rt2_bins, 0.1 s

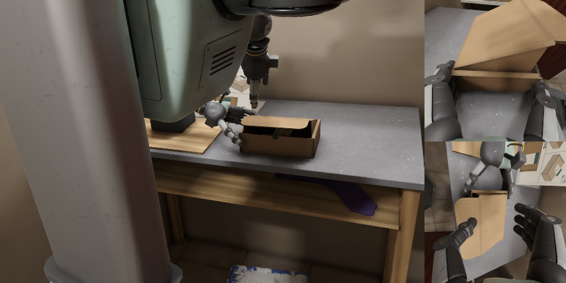R 544 101 192, 38 25 -89, 83 33 45, 69, tips 0 -44 145, 23 42 147, 0 43 146, -23 42 146. L 579 159 40, 20 -85 -48, -98 -22 -1, 126, tips 0 77 144, 23 -75 145, 0 -72 145, -23 -72 146. Base. Camera -403 -446 594, 71 54 -45, 56 -82 -9

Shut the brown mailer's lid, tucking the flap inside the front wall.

0 122 127 131 128 130 128 114 128 128 128 128 128 128 128 128 128 128 128 128 128 128 128 128 128 128 18 128 128 128 128 128 128 128 128 128 128 128 128 128 128 128
